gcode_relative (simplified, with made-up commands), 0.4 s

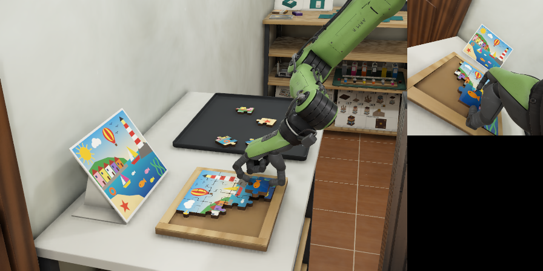R 346 -468 66, 0 -6 -100, -2 -100 6, 27, tips 16 19 107, 16 77 108, 7 45 63, -11 43 56. Base. Camera 1313 -304 623, -88 -27 -40, -28 96 -3

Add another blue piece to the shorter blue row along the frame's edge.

G91 G1 X-0.2 Y0.4 Z-10.9 A0.7 B-0.1 C0.0 S12.1
